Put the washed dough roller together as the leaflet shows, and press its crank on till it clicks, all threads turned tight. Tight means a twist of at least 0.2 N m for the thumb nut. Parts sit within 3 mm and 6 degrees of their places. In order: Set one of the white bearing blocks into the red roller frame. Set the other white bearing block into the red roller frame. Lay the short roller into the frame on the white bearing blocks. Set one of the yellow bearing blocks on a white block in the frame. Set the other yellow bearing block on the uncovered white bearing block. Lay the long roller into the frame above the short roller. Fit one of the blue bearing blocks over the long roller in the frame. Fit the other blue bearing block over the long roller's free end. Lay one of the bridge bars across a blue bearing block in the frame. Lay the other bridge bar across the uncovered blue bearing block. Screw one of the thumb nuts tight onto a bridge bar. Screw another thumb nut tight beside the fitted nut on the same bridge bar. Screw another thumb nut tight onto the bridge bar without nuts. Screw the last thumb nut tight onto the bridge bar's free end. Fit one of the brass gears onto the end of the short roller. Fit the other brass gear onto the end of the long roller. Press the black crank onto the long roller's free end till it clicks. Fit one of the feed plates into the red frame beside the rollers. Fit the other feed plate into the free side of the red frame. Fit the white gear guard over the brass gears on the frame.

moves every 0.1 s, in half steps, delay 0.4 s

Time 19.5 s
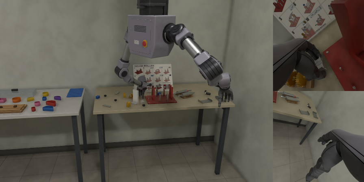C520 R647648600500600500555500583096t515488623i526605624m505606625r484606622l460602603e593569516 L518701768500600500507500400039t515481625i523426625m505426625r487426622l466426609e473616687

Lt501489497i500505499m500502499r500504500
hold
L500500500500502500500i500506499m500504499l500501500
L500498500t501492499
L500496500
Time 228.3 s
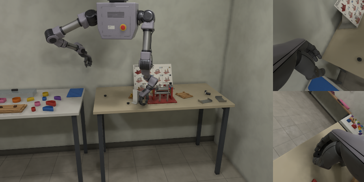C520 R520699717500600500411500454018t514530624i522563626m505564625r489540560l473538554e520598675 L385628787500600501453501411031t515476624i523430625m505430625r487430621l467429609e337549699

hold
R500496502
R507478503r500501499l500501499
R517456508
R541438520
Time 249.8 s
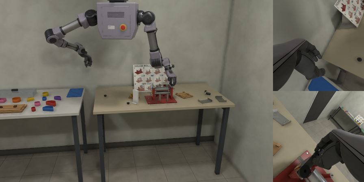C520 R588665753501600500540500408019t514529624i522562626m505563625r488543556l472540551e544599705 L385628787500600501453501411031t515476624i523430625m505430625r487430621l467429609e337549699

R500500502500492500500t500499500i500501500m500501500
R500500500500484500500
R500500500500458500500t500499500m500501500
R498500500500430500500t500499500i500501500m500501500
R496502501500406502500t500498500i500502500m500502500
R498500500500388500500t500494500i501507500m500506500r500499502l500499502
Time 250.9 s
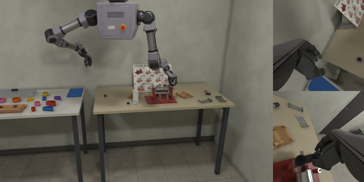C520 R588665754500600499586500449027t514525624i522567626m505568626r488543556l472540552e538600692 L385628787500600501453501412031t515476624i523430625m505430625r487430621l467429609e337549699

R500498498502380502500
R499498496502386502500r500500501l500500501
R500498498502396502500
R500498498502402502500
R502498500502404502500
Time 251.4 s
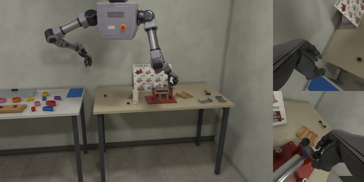C520 R587665753500600498586500551035t515522624i523572626m505572626r489540565l473538559e544593666 L385628787500600501453501412031t515476624i523430625m505430625r487430621l467429609e337549699

R502498500501410504500
R502498500499410504500
R502498500498410502500
R502498500498406502500
R500498502499398504500
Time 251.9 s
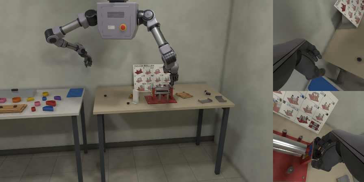C520 R587665753502600499511500599035t515522624i523572626m505572626r489540566l473538560e565582659 L385628787500600501453501412031t515476624i523430625m505430625r487430621l467429609e337549699

R500496502499388504500
R500496502499384504500
R500498500499386504500
R498498502499406504500
R498498502496432503500
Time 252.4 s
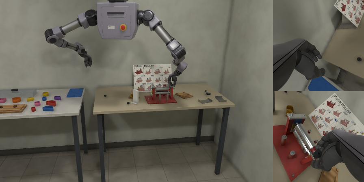C520 R588666752502600499434502575035t515522624i523572626m505572626r489540566l473538560e582575671 L385628787500600501453501411031t515476624i523430625m505430625r487430621l467429609e337549699

R500498500496464501500
hold
hold
hold
Rt500502500i500497500m500497500
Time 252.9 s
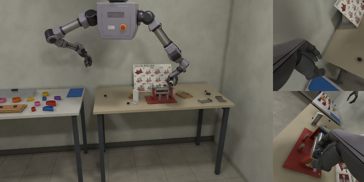C520 R588665753500600501400500499035t515522624i523572626m505572626r489540566l473538560e577584692 L385628787500600501453501411031t515476624i523430625m505430625r487430621l467429609e337549699

R500500498500502500500t500505500i499494500m500494500
hold
R500500498500504500500t500504500i499494500m500494500
R500500500500504500500t500504500
R500500500500506500500m500500499
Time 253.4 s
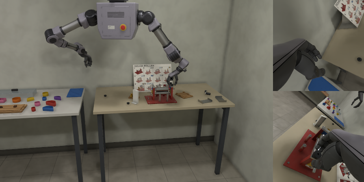C520 R588665753500600500400500494032t515523624i523570626m505570626r489540566l473538560e577584694 L385628787500600501453501411031t515476624i523430625m505430625r487430621l467429609e337549699

R500500500500514500500t500501500m500498499
R500500500500526500500t500505498i500495498m500495498r500500499l500500499
R500500500500550500500t501510497i499493498m500492498r500500497l500500497
R500500500500574500500t501512497i499493498
R502500500500596498500t501513497i499493498m500493498r500500497l500500498
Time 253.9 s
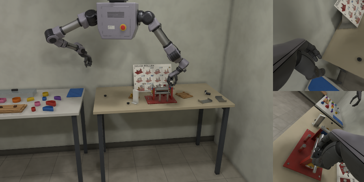C520 R588665753500600500400500498022t515528624i522564626m505565626r489540566l473538560e577584693 L385628787500600501453501411031t515476624i523430625m505430625r487430621l467429609e337549699

R500500500502610498500t502514496i499492498m500492497r500500497l500500498
R500500498502612500500t502514496r500500497l500500498
R500500498502606500500r500500497l500500498
R500502500502596500500i499491497r500501497l500501498
R500500500502594498500
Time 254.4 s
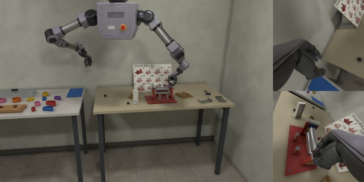C520 R587665753501600498416501554018t515530624i522563625m505563625r489540562l473538556e581579680 L385628787500600501453501412031t515476624i523430625m505430625r487430621l467429609e337549699

R500500500502594498500t501512496i499492497r500501498l500501498
R500500500502592498500
R500500500502594498500
R500500500499596496500t501514496i499491498r500501499l500501499
R500500500499608496500
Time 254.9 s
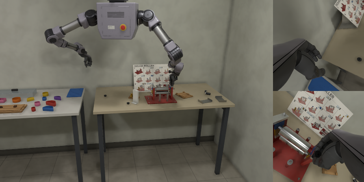C520 R587665753499600498489501599018t515530624i522563625m505563625r488541558l473539553e574577662 L385628787500600501453501411031t515476624i523430625m505430625r487430621l467429609e337549699

R500500500499616496500
R502500500499622496500
R502500500500618498500t502512496i499492497r500501500
R502500500498620498500m500493497
R502500500498622498500t502511497i499493498
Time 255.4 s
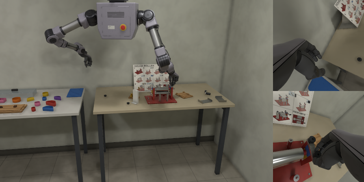C520 R587665753499600500569501572018t515530624i522563626m505563625r488542556l472540551e552588660 L385628787500600501453501411031t515476624i523430625m505430625r487430621l467429609e337549699

R500500500498622498500t502514497
R500500500498622498500t502515496i499492498
R500500500496618501500
R500500500496608501500t501514496
R500500500496586501500t502513496i499493497m500494498
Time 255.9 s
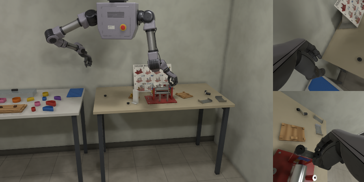C520 R588665754500600501597501476018t515529624i522562625m505563625r488543556l472540551e537599680 L385628787500600501453501411031t515476624i523430625m505430625r487430621l467429609e337549699

R500498500498556500500t502512497
R500500500498526500500i500494498
R500500500t502513496i499493498
Rt502510498i500495499m500495499l500501499
Rm500495498
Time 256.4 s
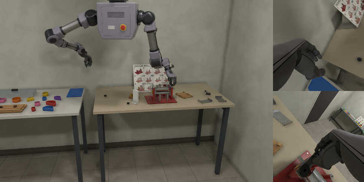C520 R588665753501600500542500409018t515529624i522562625m505563625r488543556l472540551e543599704 L385628787500600501453501411031t515476624i523430625m505430625r487430621l467429609e337549699

Rt501505499i500497499m500497499
Rt500501500i500499500m500499500l500499501
R500500500500496500500t500500499i500501500m500501500
R500500500500490500500t500499500
R498500500500474500500i500501500m500501500
R500500500500448502500t500499500i500501500m500501500
R498502500500420502500t500496500i500504500m500505500
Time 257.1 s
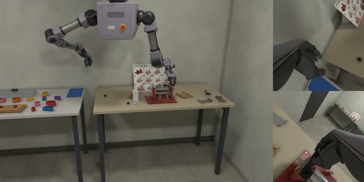C520 R588665753501600499536499407020t515528624i522563626m505564626r488543556l472540551e544599706 L385628787500600501453501411031t515476624i523430625m505430625r487430621l467429609e337549699

R498502500500396500500t500494500i501507500m500508499r500498504l500499503
R496500499500384500500m500506499r500499505l500499504
R498500498502380500500t500498500m500502500r500499505l500499505
R500500498502378500500r500499505l500499504
R498500498502378500500r500499504l500499503
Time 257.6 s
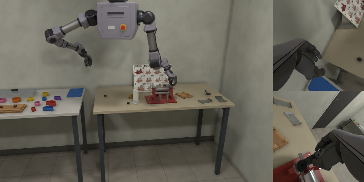C520 R588665754500600499572500431027t515525624i522567626m505568626r488543556l472540552e540600699 L385628787500600501453501411031t515476624i523430625m505430625r487430621l467429609e337549699

R498500498502378502500r500499503l500499502
R500498498502376502500
R500498498502384502500r500500501l500500501
R500498498502388502500r500500501
R500498498502396502500
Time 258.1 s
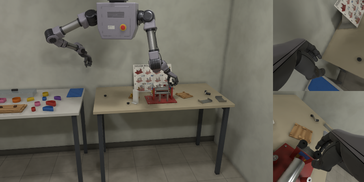C520 R587665754500600498595500530035t515522624i523572626m505572626r489541564l473538558e539597674 L385628787500600501453501412031t515476624i523430625m505430625r487430621l467429609e337549699

R502498498502404502500
R502498500503406504500
R502498500501410504500
R504498499498410502500
R502498500498410502500
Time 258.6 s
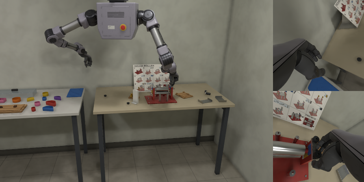C520 R587665753501600499528501596035t515522624i523572626m505572626r489540566l473538560e558585659 L385628787500600501453501412031t515476624i523430625m505430625r487430621l467429609e337549699

R500498502499402504500
R500498502499394504500m500501500
R500496502499386504500
R500496502499380504500
R498498502499392504500
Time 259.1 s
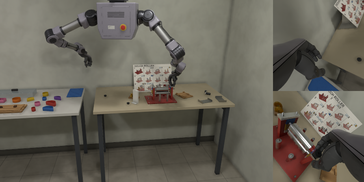C520 R588666752502600499450502587035t515522624i523572626m505571625r489540566l473538560e579575665 L385628787500600501453501412031t515476624i523430625m505430625r487430621l467429609e337549699

R500498502496418503500
R500498500496446503500
R500498500496476501500
hold
hold
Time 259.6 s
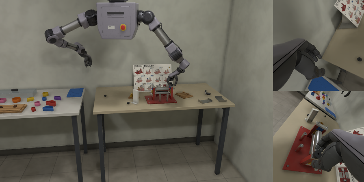C520 R588665753501600501400501509035t515522624i523572626m505572625r489540566l473538560e579582687 L385628787500600501453501411031t515476624i523430625m505430625r487430621l467429609e337549699

hold
Rt500503500i500496500m500496500
Rt500505500i499494500m500495500
Ri499494500m500495500
R500500500500502500500t500504500i499494500m500495500
R500500500500504500500t500504500m500495500
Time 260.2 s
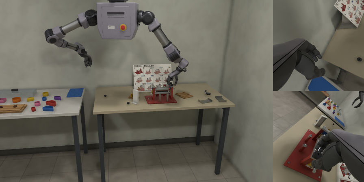C520 R588665753500600499400500493035t515522624i523572626m505572625r489540566l473538560e576585694 L385628787500600501453501411031t515476624i523430625m505430625r487430621l467429609e337549699

R500500500500508500500t500504500i500499499
R502498502500514500500t500501500i500496499m500498499
R502500500502526500500t501508498i499493498m500495498r500500498l500500499
R500500500502550500500t502514496i499490498m500493497r500500497l500500497
R500500500500574500500t502515495i499490497m500492496r500500497
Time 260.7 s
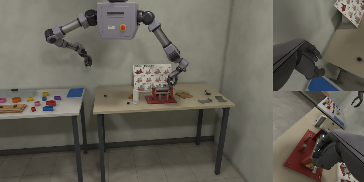C520 R588665753500600499400500494022t515528624i522564626m505565626r489540566l473538560e576584694 L385628787500600501453501411031t515476624i523430625m505430625r487430621l467429609e337549699

R500500500500596500500t502515495r500500497l500500497
R500500500502608500500t502514496m500493497r500500497
R500498500502610500500r500500497l500500498
R500500500502604500500r500500497l500500498
R500500500502598498500
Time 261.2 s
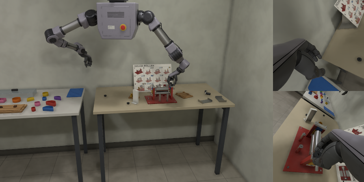C520 R587665753500600499404501528018t515530624i522563626m505563625r489540563l473538557e580581685 L385628787500600501453501412031t515476624i523430625m505430625r487430621l467429609e337549699

R500500500502594498500r500501497l500501498
R500500500504592497500
R500498500502590498500
R500500500502590498500r500501499l500501499
R500500502502596498500
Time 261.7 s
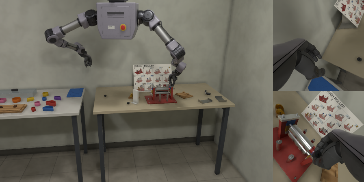C520 R587665753500600498464502593018t515530624i522563625m505563625r489540559l473538554e578575665 L385628787500600501453501411031t515476624i523430625m505430625r487430621l467429609e337549699

R500500502500606498500
R500500502500616498500t502513496r500501500l500501499
R500500502499620496500
R500500502499622496500
R502500502498622498500
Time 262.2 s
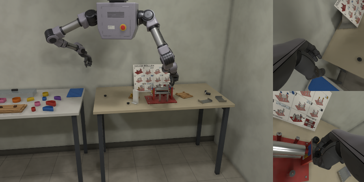C520 R587665753499600499542501591018t515530624i522563625m505563625r488542556l472539552e557586659 L385628787500600501453501411031t515476624i523430625m505430625r487430621l467429609e337549699

R502500502498622498500
R500500500498622498500t503515496
R500500500498620498500
R500500500498620500500
R500498500498612500500
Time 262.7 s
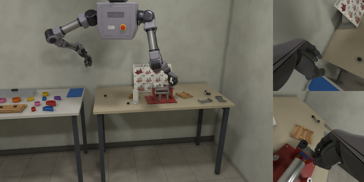C520 R587665754499600500599501510018t514529624i522562625m505563625r488543556l472540551e539597675 L385628787500600501453501411031t515476624i523430625m505430625r487430621l467429609e337549699

R500498500496586501500
R500498502496562501500
R500498502498530500500
hold
hold
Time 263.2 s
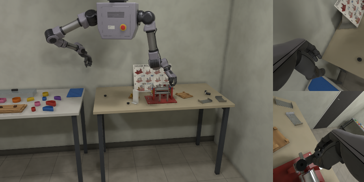C520 R588665753500600501560501420018t514529624i522562625m505563625r488543556l472540551e541600700 L385628787500600501453501411031t515476624i523430625m505430625r487430621l467429609e337549699

Rt503513496i499492498m500494498
Rt502508498i500495499m500496499
Rt500501500i500499500m500499500
R500500500500496500500t500499500i500500499m500500499
R500500500500492500500
R500500500500478500500t500499500i500501500m500501500
